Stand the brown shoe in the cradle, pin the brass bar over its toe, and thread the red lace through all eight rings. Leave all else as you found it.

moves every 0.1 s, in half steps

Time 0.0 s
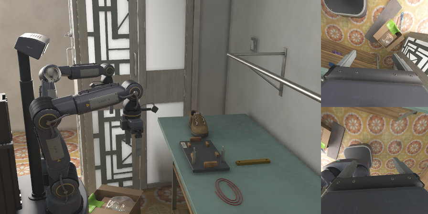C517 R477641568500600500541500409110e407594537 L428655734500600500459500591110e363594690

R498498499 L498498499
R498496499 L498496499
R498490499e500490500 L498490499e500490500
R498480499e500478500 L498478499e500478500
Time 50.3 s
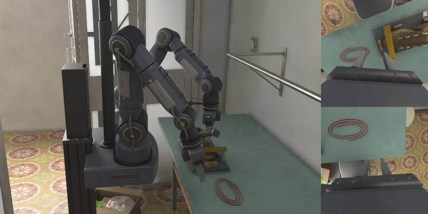C517 R540654533527596503515499401034e477536540 L556646607500600501528500596052e510547658

R484496422 L506520443498538499500
R488496445 L505522442500540500500
R493498473 L504524444500540500500
L503526448498538499500
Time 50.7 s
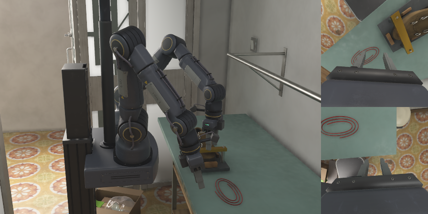C517 R538653523527596503515499401034e477536540 L557651595500600501553500585052e516553651

R498498499 L503528451498538499500
L504532454500538500500
L503534455500538500500
L503538458500540500500
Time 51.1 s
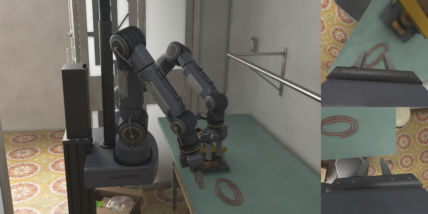C517 R538653523527596503515499401034e477536541 L558657587500600501572500570052e521560644

R498498503 L502540460498538499500
L500546463498540499500
L500546466498538499500
L501548468500538500500
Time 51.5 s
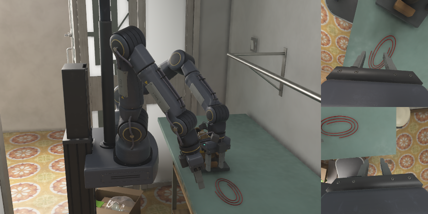C517 R538653523527596503516499401034e477536541 L558668578500600500590500544052e525569638

L498552472500538500500
L497550476498536499500
L498540482498528499500
L498528489500518500500
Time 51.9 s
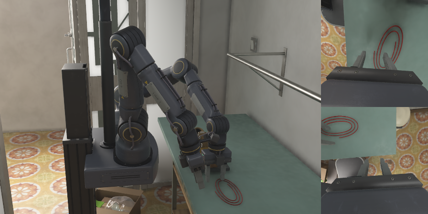C517 R538653523527596503516499401034e477536541 L558676573500600500597500524052e528577633

L497514493500510500500
L498504499
hold
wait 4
R498498503
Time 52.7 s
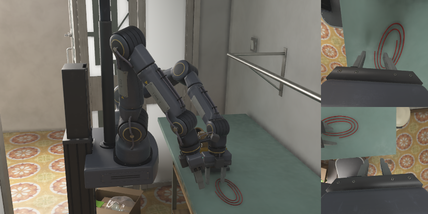C517 R538653523527596503516499401034e477536541 L558679572500600500598500520052e529579632

R498498506 L498496503
hold
hold
hold
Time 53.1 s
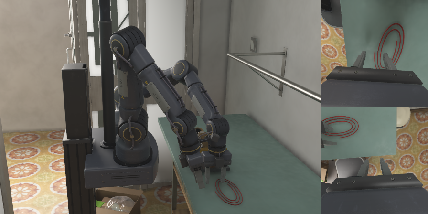C517 R538653524527596503516499401034e477536541 L558678573500600500598500520052e529579632

L495508504500500500463
L491514506500498500500
L487520508
L487520508500498500500
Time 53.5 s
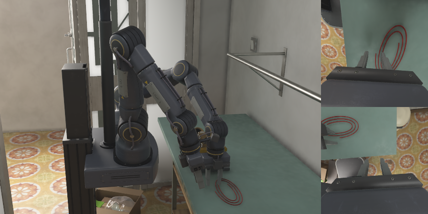C517 R538653524527596503516499401034e477536541 L557682574500600500598500521029e529579632

L490520507498498499500
L490520507
L491520506500498500500
L495520504
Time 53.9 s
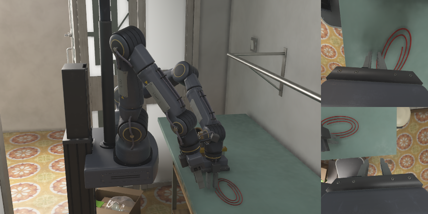C517 R538653524527596503516499401034e477536541 L555686575500600500597500522015e529580632

L503516502
L510508503
L512502494
L510500483
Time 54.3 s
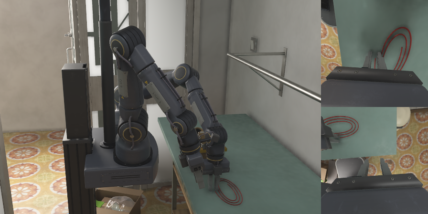C517 R538653524527596503516499401034e477536541 L557688574500600500597500523015e530583631

L509498470500498500500
L510498463500494500500
L509498460500490500500
L511498461498486499500
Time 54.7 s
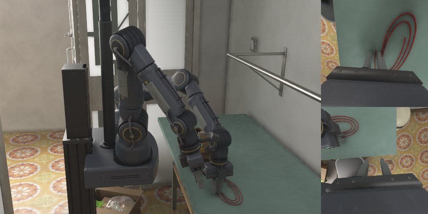C517 R538653524527596503515499401034e477536541 L560688566499600500596500527015e529588626

L511498461498482499500
L512500462501478498500
L513500465501474498500
L514500470498474499500
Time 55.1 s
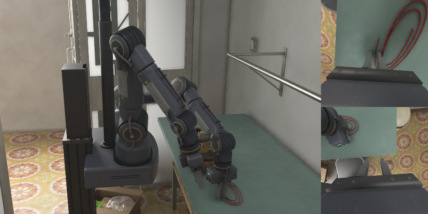C517 R538653524527596503516499401034e477536541 L563688558500600501590500543015e527594619

L514500478498476499500
L510500485500482500500
L504498491
hold
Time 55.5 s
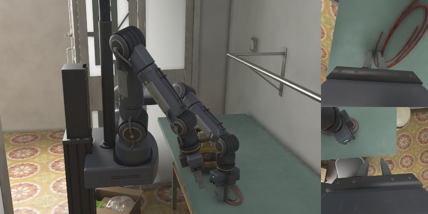C517 R538653524527596503516499401034e477536541 L565688555500600501585500552015e525599616

hold
L499500502498500499485
hold
hold
hold
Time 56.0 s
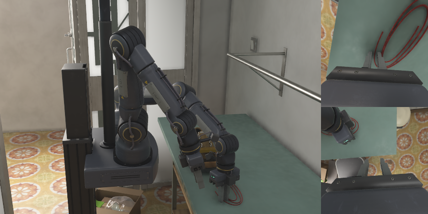C517 R538653524527596503516499401034e477536541 L565688555500600500585500552015e526599616

hold
L498498503
hold
hold
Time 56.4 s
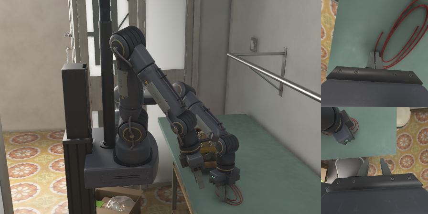C517 R538653524527596503516499401034e477536540 L565688555500600500585500552002e526599616

hold
L501480506
R497498505500500500491 L506460512
R499496519503500500500 L516434526500494503500
R502492541 L523422544503488507500
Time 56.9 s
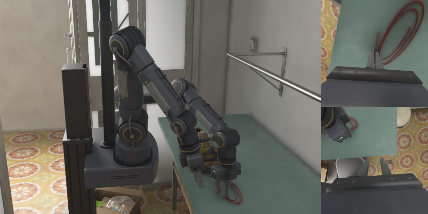C517 R538653525527596504516499401034e477536540 L566682557500600500585500553002e526594618

R509488570506498499500 L533416561505480511500
R511486594507498500500 L538424574506474512500
R512484607507498500500 L542436582508470513500
R513484613508498499500 L542440589508468513500
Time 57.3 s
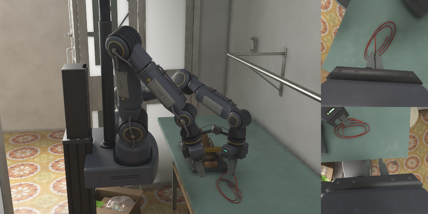C517 R541652539526596507516503401025e473536540 L573667569493600503576504565002e530588627

R513486613510496500500 L538450591508470513500
R513488613510496500500 L537454596509470511500
R514490614510498500500 L534460600511470513500
R514492614511498498500 L529462604511470513500
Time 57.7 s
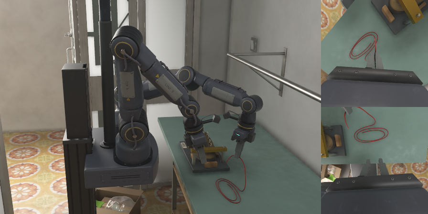C517 R545649564527595514519509402025e477536540 L583657590482598506558505582002e534586636

R516494615513496499500 L526468607512470514500
R516494615513496499500 L521472608513470512500
R515496617512498501500 L514478611515468513500
R514500614511498498500 L506482608516468512500
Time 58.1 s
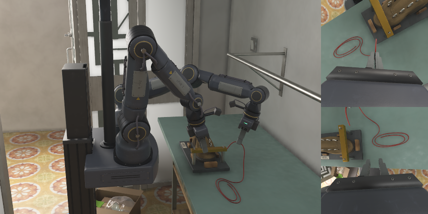C517 R548648587526594522521516404025e489536543 L588651612471595510538502592002e537585645

R515504617513496499500 L497490604518466513500
R515508617514496498500 L488496595518466513500e511500550
R513512613516496499500 L479504581519468511500
R510518613516496499500 L473508569519470511500
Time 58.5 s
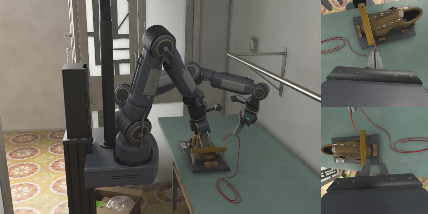C517 R552650610526592530523525406025e503536554 L587650631460591513515492599002e539584655

R506526608517496500500 L467516553519472511500
R503534598518496498500 L466518537517474510500
R500536572517496497500 L463522520513482507500
R496530546512496497500 L467520508508490503500
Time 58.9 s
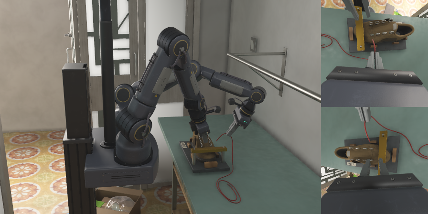C517 R553656630526587541526535410025e515539569 L580654640452586516499481598002e539582660

R495516521 L479512502504496501500
R495506507503500500500 L490504500
hold
hold
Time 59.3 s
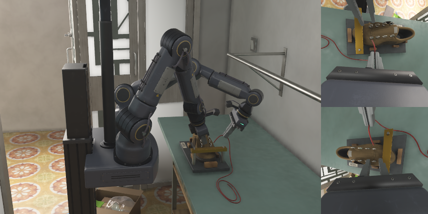C517 R553659633526586544527538411025e517540573 L578656640451586517497479598002e538581661

R500498500
hold
hold
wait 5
L493506500
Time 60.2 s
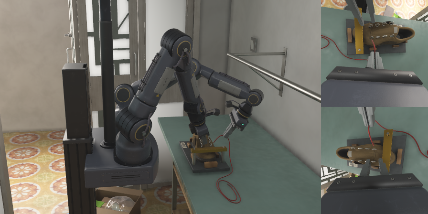C517 R553658633526586544527538411025e517541573 L578656640451586517497479598002e538581661

L487512501
L483512500
L483508500
L484506498
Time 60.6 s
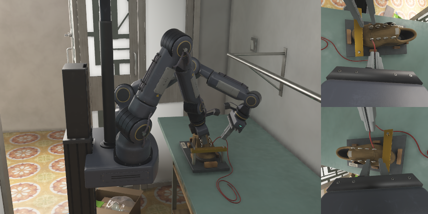C517 R553658633526586544527538411025e517541573 L575658640451586517497479598002e538579661

L488508499
L496516499501500498500
L504526501501500496500
L504536501501500496500
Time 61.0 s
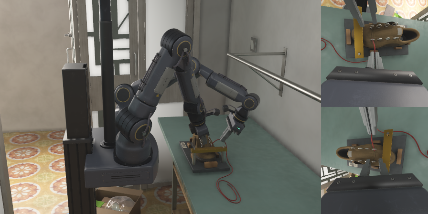C517 R553658633526586544527538411025e517541573 L574661640452586517497479598002e538580661

L502542501500500493500
L488538499500500493500
L477530498500500493500
L471516496502500494500
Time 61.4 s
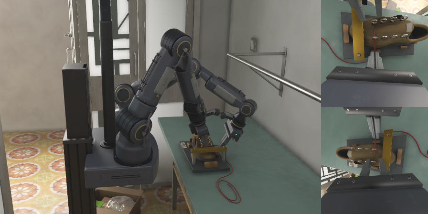C517 R553659633526586544527538411025e517541573 L574669640455588518496479598002e538580662

L471506496
L481500496
hold
hold
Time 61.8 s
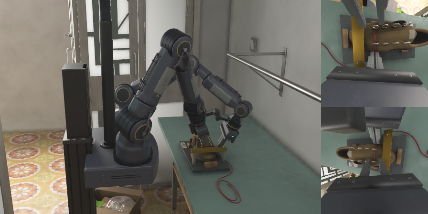C517 R553658633526586544527538411025e517541573 L569670639457589518496478597002e537577662

L497500500
hold
hold
hold
R505508506496504499488
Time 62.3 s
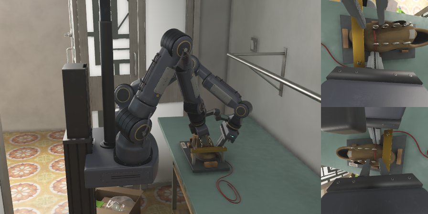C517 R553659633526586544527537411025e517541573 L569671639457589518496478597002e537577662

R513516512492508497500
R517524517490508497500
R520524517492508497500
R515522513494506498500
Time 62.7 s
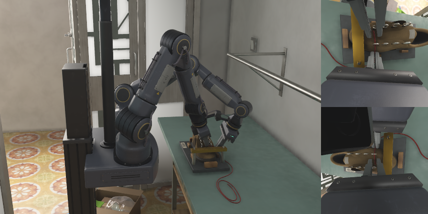C517 R556663635529588538523532408013e517542585 L569671639457589518496478597002e537577662

R510518510498504499500
R504516508
R503514507
R501510506
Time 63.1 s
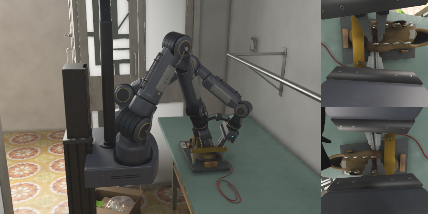C517 R558667637530588537521531407013e518544590 L569671639457589518496478597002e537577662

hold
hold
R498498499500500500487
hold
hold
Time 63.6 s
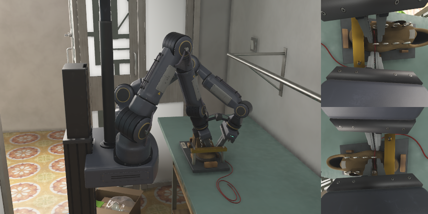C517 R558667637530588537521531407013e518545591 L569671639457589518496478597002e537577662

R497500500
hold
hold
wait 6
R492494501500502500500 L491492499
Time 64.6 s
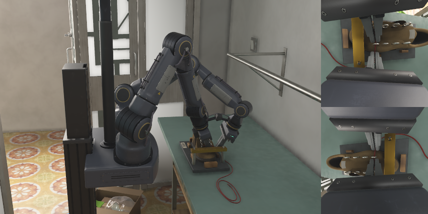C517 R558667637530588537521531407003e519545591 L569671639457589518496478597002e537577662

R485492504 L484486498
R482494502 L481482496
R484498498498500499510 L485486497
L491492499
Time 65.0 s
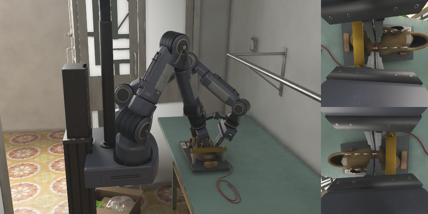C517 R556666638531588536521531407003e516543592 L566668639458589518496478597002e535574662

hold
hold
R497500500
hold
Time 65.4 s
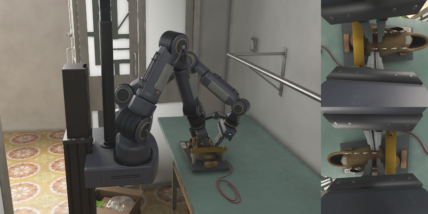C517 R555667638531588536521531407013e515543593 L566668639457589518496478597002e535574663

R497498500
R496488495 L494496498
R493476490500498500500 L490494497
R487470488500496500500
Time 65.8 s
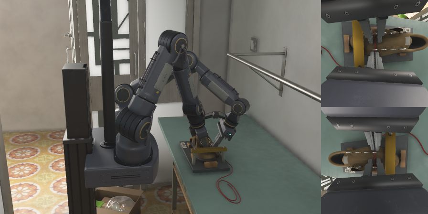C517 R555665637530588536521530407013e514542590 L566668639457589518496478597002e534573663

R482472487500496500500 L496498499
R472482487500494500500
R463490486500494500500
R460494486500494500500
